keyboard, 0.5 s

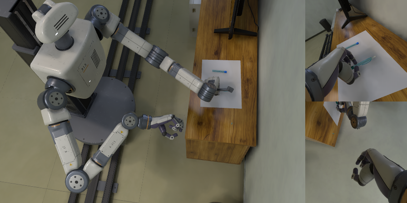R -22 1184 434, 67 41 -62, 71 -12 69, 4, tips 17 33 106, 18 61 108, 6 43 74, -10 40 66, -21 39 60. L 184 1404 755, 25 97 2, -10 5 -99, 0, tips 18 -35 106, 19 -55 108, 6 -45 62, -10 -43 56, -22 -42 51. Base. Camera 1856, -10 89 45, 99 12 0

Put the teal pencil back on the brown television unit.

L> f9 j1
